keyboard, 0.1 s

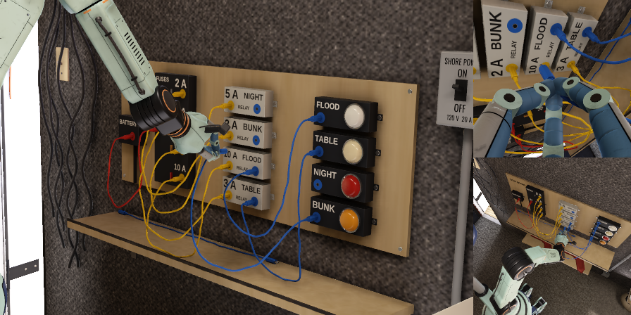R -46 293 1744, 46 45 77, -52 84 -18, 0, tips 0 -3 147, 6 4 148, -5 5 148. Base. Camera 583, 0 18 98, 100 -2 0

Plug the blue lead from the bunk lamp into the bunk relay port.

> d9 r3 w9 i1 e1 j1 z72
